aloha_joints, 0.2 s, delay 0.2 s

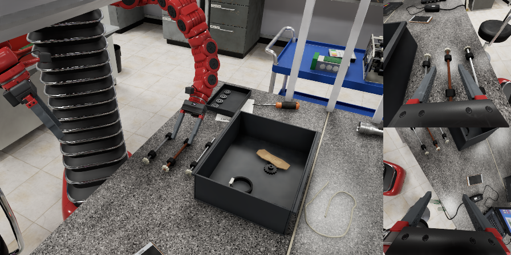R joints 41 24 -34 13 -1 -38 100, 675 -6 283, 17 40 -90, 95 17 26, 80. L joints 95 34 -36 -17 95 -19 36, 544 351 67, 57 -55 -61, -70 -71 0, 56. Torso joints 719. Camera 1351 132 732, -77 24 -59, 30 95 1
[1.654, 0.601, -0.635, -0.290, 1.663, -0.337, 0.627, 0.69, 0.712, 0.410, -0.600, 0.227, -0.019, -0.670, 1.746, 1.00, 0.719]

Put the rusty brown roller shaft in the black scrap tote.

[1.651, 0.598, -0.638, -0.292, 1.662, -0.333, 0.622, 0.69, 0.711, 0.411, -0.599, 0.227, -0.018, -0.670, 1.746, 1.00, 0.719]
